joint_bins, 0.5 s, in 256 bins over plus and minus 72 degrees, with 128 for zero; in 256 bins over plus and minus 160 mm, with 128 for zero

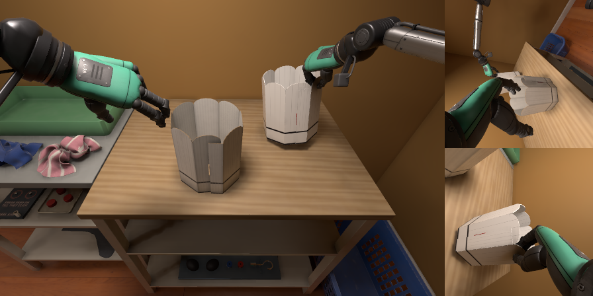R joints 105 40 -102 61 93 -40 -39, 737 -278 1023, 41 -34 -84, 63 78 0, 0, tips 15 40 124, 24 50 125, 5 51 125, -10 42 56, -22 42 51. L joints -31 113 47 122 -64 41 124, 474 162 1086, 52 4 -86, -2 100 3, 83, tips 15 3 124, 24 -95 125, 7 -96 125, -10 -40 66, -22 -39 59. Torso joints 258. Base. Head 0 36. Camera 136 0 1318, 74 0 -67, 0 -100 0

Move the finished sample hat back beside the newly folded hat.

130 164 128 170 133 139 121 0 128 128 128 128 128 128 128 128 128 128 128 128 128 128 128 128 128 128 128 128 128 128 220 128 128 128 128 128 128 128 128 128 128 128 128 128 128 128 128 128 128 128 128 128
